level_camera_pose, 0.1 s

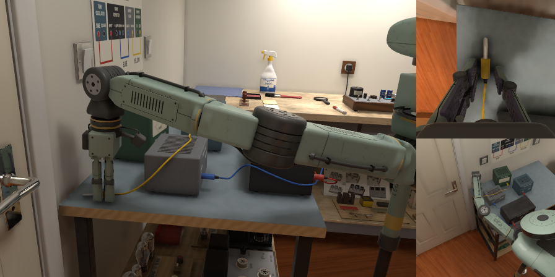R -219 366 716, -5 100 0, -3 0 100, 28. Base. Camera 386, 1 31 95, 100 -4 0
R445591429495600500497500600028 B500500500

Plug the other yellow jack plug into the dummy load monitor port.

R445591429495600500497500600000
